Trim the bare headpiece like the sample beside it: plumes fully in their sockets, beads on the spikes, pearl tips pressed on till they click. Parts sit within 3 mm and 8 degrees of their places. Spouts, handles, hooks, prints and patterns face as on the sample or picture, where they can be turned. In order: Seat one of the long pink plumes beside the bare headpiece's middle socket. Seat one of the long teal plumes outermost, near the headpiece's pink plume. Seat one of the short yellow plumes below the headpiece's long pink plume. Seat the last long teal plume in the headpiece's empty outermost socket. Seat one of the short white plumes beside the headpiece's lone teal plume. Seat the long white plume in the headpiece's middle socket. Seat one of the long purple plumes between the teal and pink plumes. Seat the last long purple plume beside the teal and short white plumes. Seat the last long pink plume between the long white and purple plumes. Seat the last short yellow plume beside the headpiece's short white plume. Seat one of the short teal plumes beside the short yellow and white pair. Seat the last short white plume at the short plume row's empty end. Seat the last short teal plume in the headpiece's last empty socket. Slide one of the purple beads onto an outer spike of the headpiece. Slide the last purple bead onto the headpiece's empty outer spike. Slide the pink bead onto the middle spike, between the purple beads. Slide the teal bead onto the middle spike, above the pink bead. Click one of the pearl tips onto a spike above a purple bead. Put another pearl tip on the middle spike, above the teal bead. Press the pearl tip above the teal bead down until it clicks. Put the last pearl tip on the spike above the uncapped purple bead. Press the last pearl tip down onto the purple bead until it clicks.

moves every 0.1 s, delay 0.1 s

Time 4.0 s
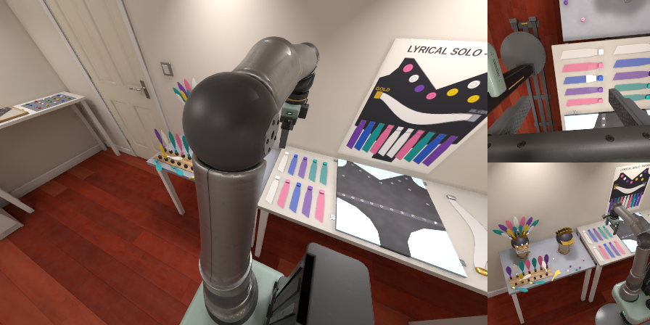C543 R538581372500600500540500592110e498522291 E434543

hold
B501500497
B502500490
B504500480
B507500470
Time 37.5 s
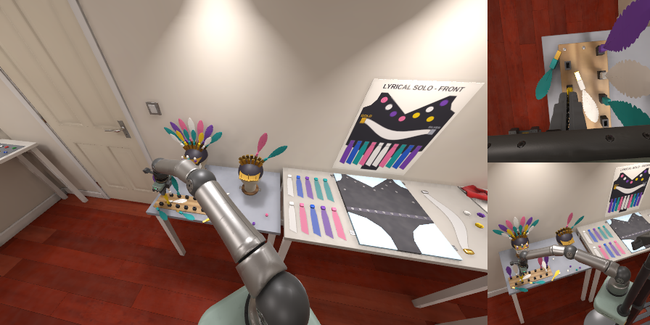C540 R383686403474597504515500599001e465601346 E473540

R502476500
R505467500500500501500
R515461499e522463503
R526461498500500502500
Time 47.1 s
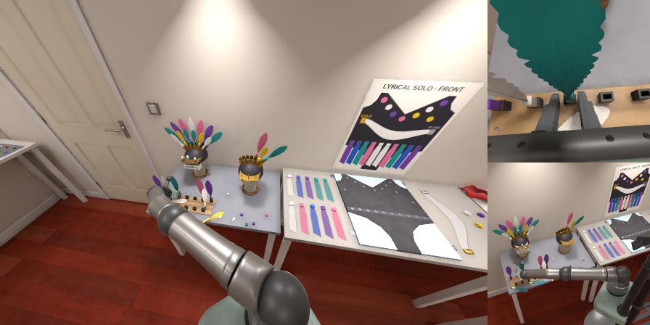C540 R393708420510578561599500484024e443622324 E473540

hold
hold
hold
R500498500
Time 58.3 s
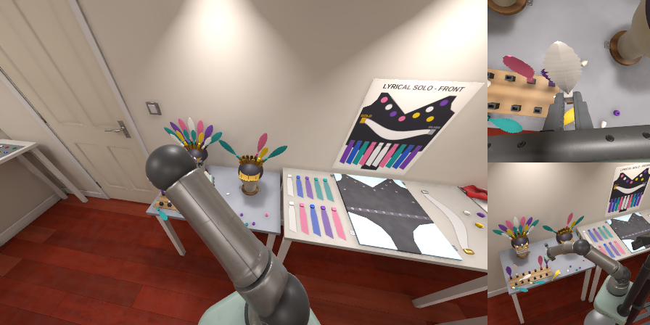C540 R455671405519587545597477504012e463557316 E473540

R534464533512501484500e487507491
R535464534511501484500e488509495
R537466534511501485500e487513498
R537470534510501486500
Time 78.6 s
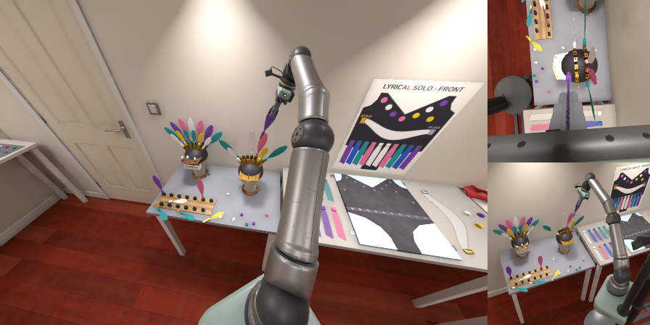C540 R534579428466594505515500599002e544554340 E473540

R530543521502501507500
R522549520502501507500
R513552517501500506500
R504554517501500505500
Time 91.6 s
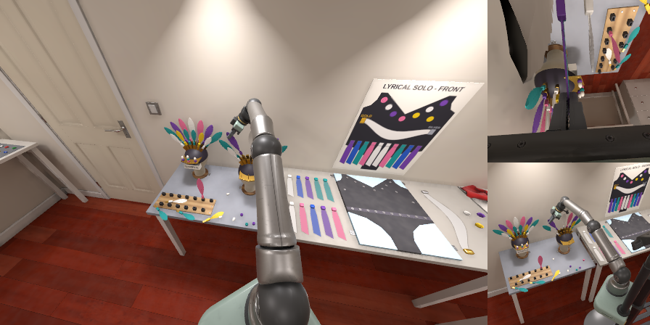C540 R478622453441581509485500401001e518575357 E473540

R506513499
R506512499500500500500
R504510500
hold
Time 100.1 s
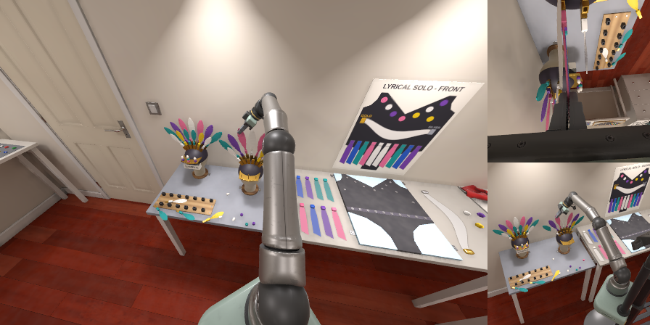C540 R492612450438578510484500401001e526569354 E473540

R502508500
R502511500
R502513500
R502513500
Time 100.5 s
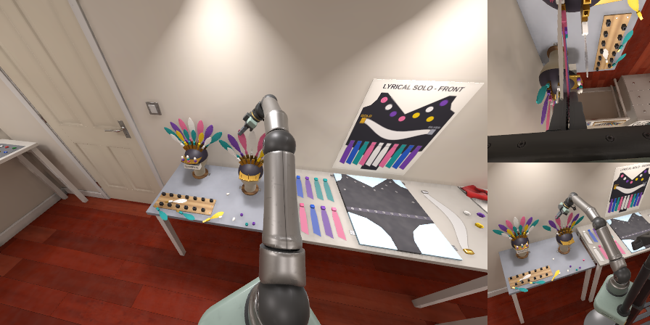C540 R493615450438578510485501401001e527569354 E473540

R502511500
hold
hold
R501507501
R501505501
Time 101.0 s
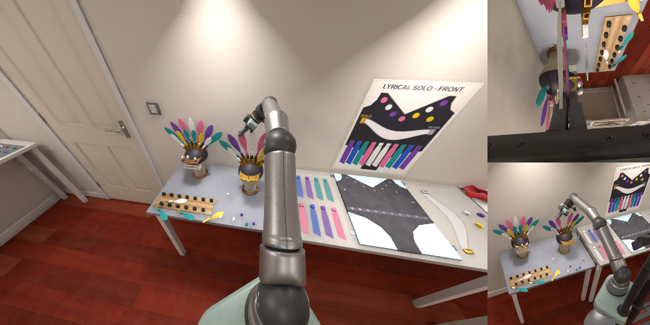C540 R493616450437577510485501401001e527568354 E473540

R500503501
R500501501499500499518
hold
R500499500500500500500
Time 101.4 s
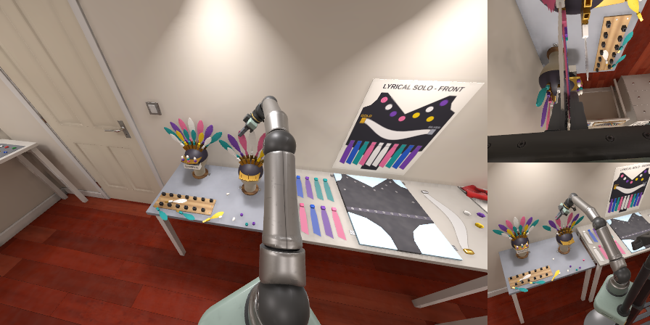C540 R493616450438578510485500401020e527569354 E473540

hold
hold
R502497500
R506491499
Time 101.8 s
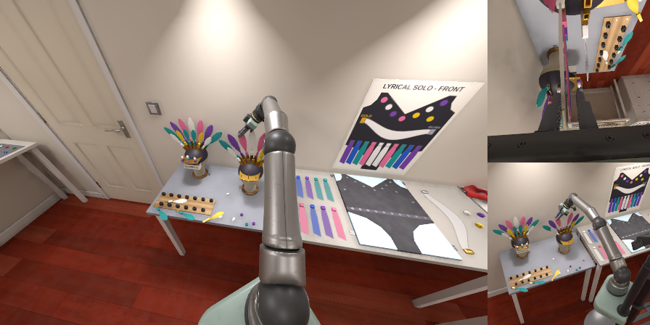C540 R494616450438578510485500401019e527569354 E473540

R513483497
R518478495
R515479491500499500500
R507485486500498500500
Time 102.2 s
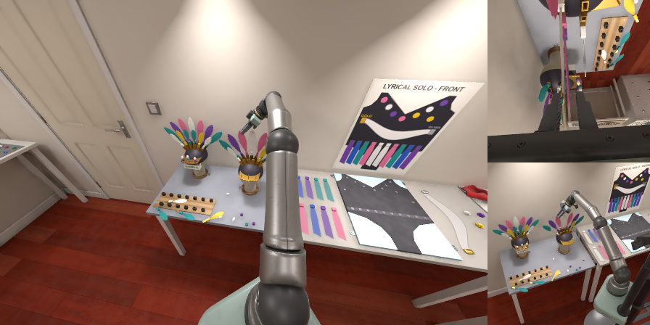C540 R499609449438578510484500401019e529568353 E473540

R495494479500496499500
R487501470500494498503
R478508462500491498500
R473512457500489498500
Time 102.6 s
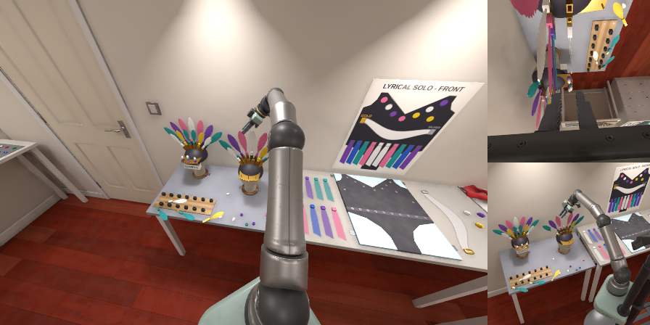C540 R496606438439579505492501400023e528553343 E473540

R470515456500488498500
R470516457500487498500
R470518458500485498500
R470520459500485498500
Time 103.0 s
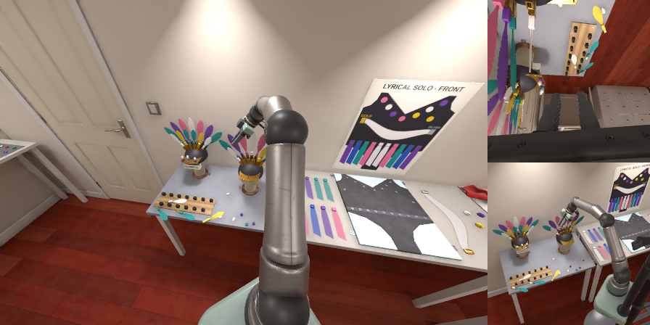C540 R483613418441580494511501401022e523544333 E473540

R469521459499485499500
R470521461499485499500
R473521466500487499500
R476519471500490500500
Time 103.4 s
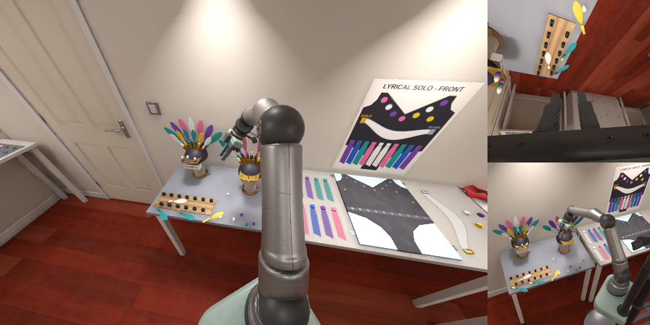C540 R470622401445581481533501406022e518541329 E473540

R484513480499493500500
R491507490499496500500
R496504496
hold
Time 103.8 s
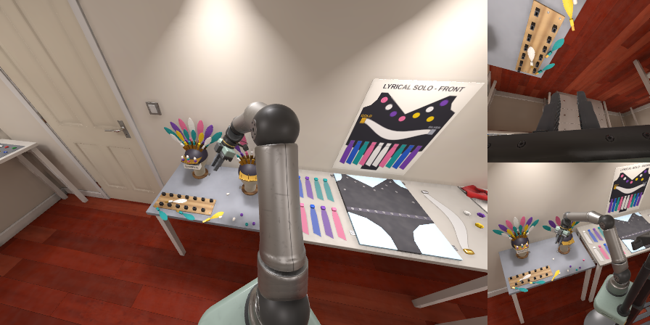C540 R464627393447581476541500409022e517540328 E473540

R500500500
hold
hold
R500502500e504502501
R500506500e504507501
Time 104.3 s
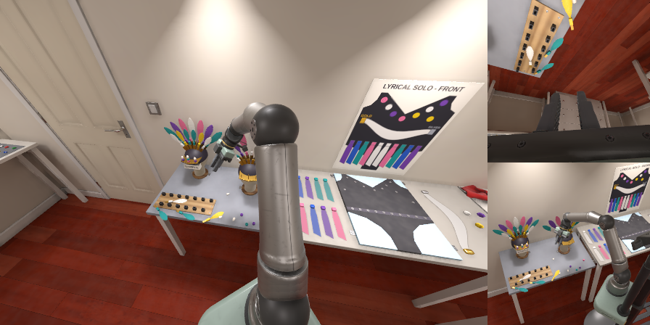C540 R464627393447581476542500409022e517541329 E473540

R501511500e501512500
R500515500e500516500
R500519500e500519500
R500523501e500521501
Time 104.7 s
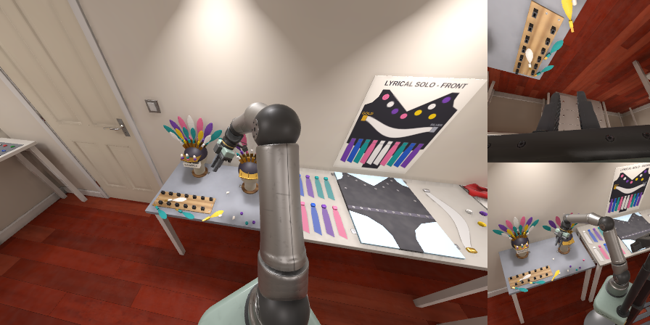C540 R464628393447581476542500409022e517542329 E473540

R500526501e499522502
R500524500e500521501
R500521499e500520500
R500519500e500520500
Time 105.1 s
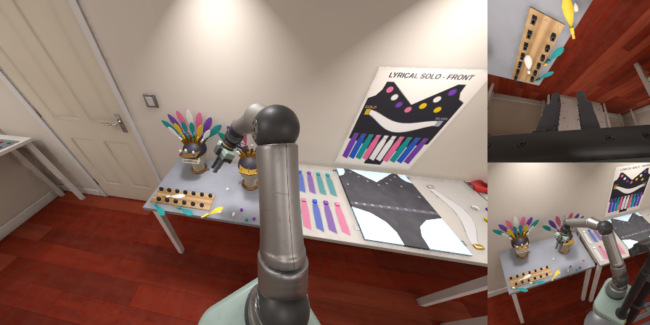C540 R464629393447581476542500409022e517541329 E473540

R500520500e500520500
R500519500e500520499
R500520500e500520499
R500519500e500520500
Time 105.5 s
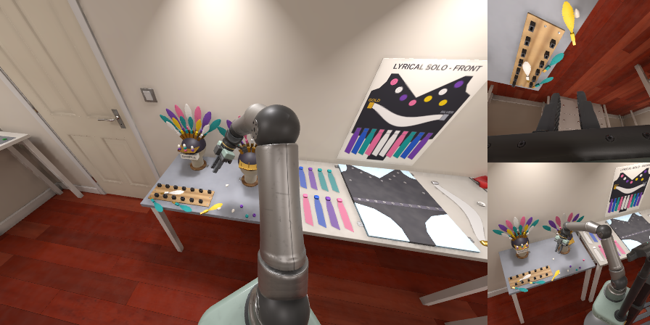C540 R464629393447581476542500409022e517542329 E473540

R500521500e500520500
R500520500e500520500
R500519500e500520499
R500519500e500520499
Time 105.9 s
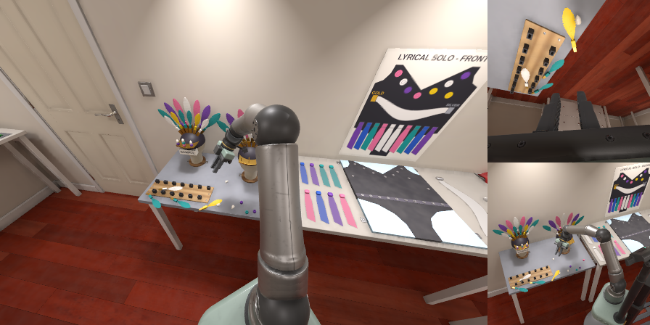C540 R464629393447581476542500409022e517542329 E473540

R500521500e500521500
R500522500e500521500
R500522500e500521500
R500521500e500521500
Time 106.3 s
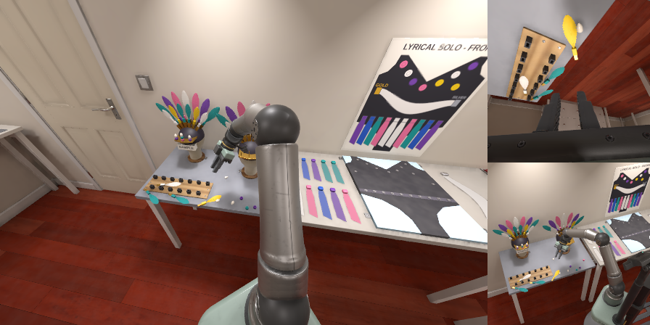C540 R464629393447581476542500409022e517542329 E473540

R500520500e500520500
R500518500e500519499
R500519500e500520500
R500521500e500521500
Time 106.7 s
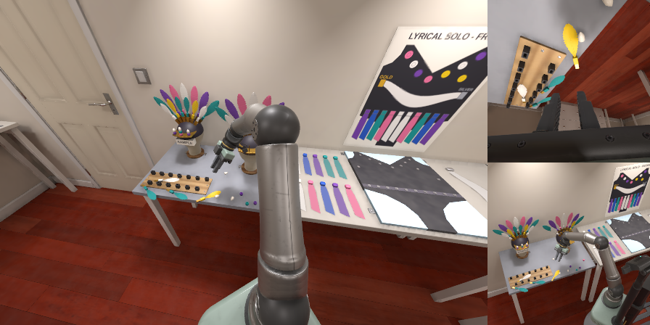C540 R464629393447581476542500409022e517541329 E473540

R500521500e500521500
R500520500e500520500
R500519500e500519500
R500516500e500518499
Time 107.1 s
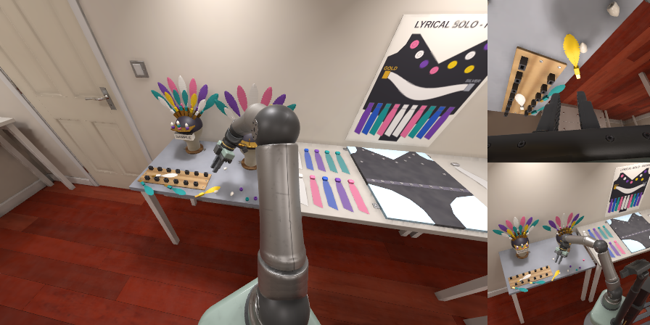C540 R464629393447581476542500409022e517541329 E473540

R500511500e500516497
R500506500e500510498
hold
hold
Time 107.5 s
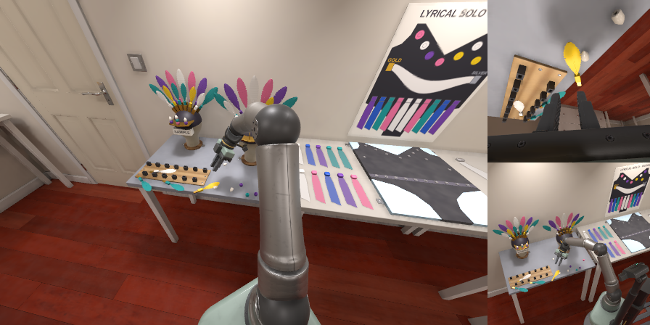C540 R464627393447581476542500409022e517540328 E473540

hold
hold
hold
R498503498500499500500
R495507494500498500500
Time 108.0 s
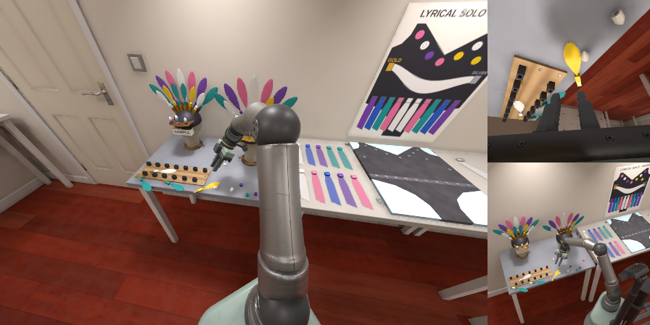C540 R464627393447581476542500409022e517540329 E473540

R488514488500496500500
R483520482500494500500
R480523481500493500500
R482523484500494501500
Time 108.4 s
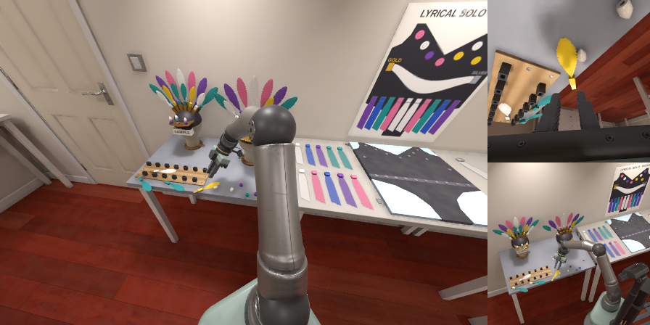C540 R458634387449581472548500412022e515541329 E473540

R487518489
R493511494500498500500
R497504498
hold
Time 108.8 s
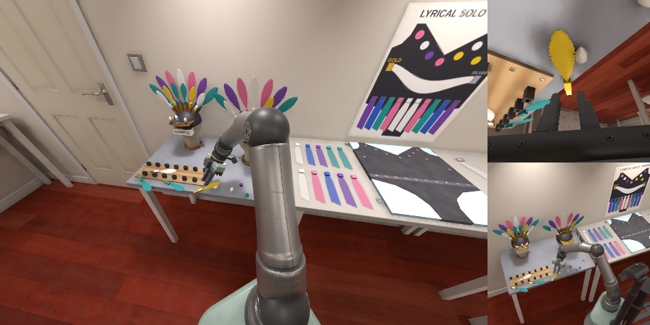C540 R453641383450581469553500415022e513543331 E473540

hold
hold
R497505499499500501500
R494510497498500502500
R491515495498499502500
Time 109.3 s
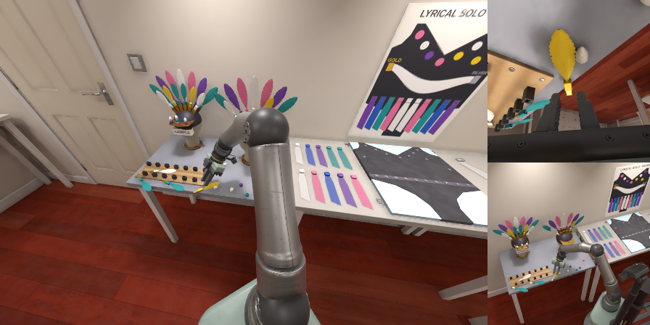C540 R452641382449580469553500415022e513544332 E473540

R489517494498499502500
R489515495
R493511496500500501500
R496506497
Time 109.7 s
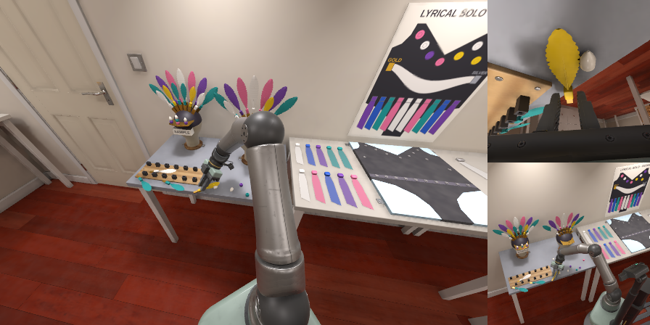C540 R448649380448578466554499416022e511547336 E473540

hold
hold
R501499500500500500477
hold
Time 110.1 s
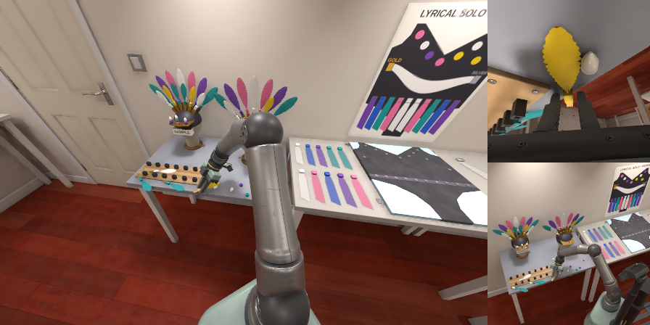C540 R447650379447578466554500416022e511548336 E473540

R500500501
hold
hold
hold
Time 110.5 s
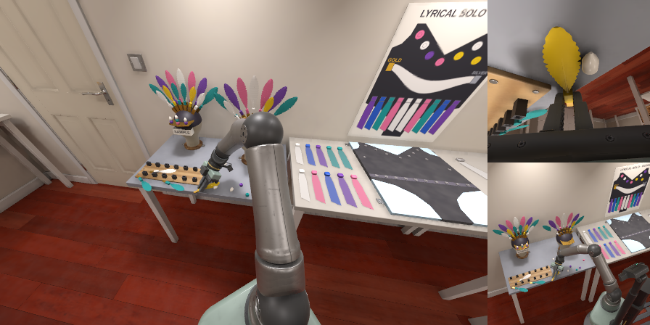C540 R447650380447578466554500416012e511548336 E473540

R499497501
R497493504
R497482505
R497471507503499499500
R499459511510497497500
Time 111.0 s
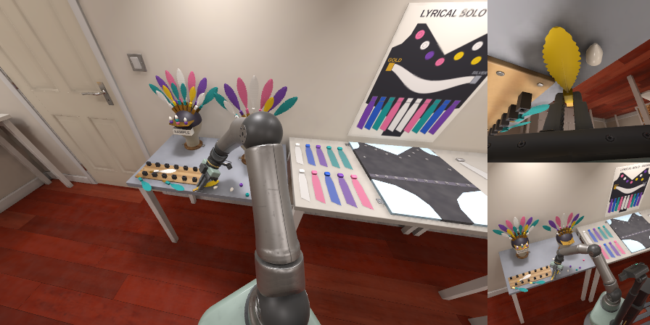C540 R447646381447578466554500416012e511547335 E473540

R501453516517494495500
R505450521523492492500
R508452526526490490500
R512456529527489488500
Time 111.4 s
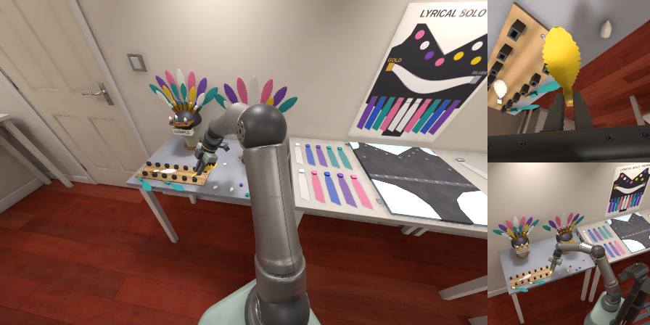C540 R448623389458590486563518424012e509536320 E473540

R516461531527488486500
R518464530526488484500
R521467530524488483500
R523469530523488482500
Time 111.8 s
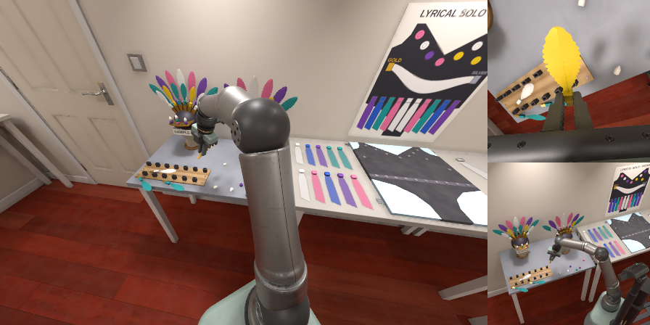C540 R455606403478596518580528447012e507532312 E473540

R525470530522488480500
R527471529521488478500
R530471529520489477500
R533471528519490476500
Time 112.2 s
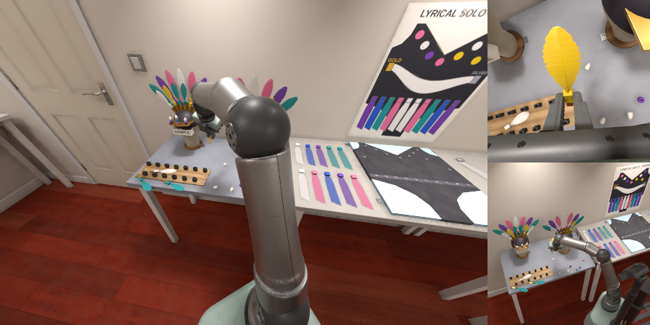C540 R466592416500588547595515472012e506530307 E473540

R537472528517491474500
R543472527516492473500
R545472526514493474500
R541479525511495478500
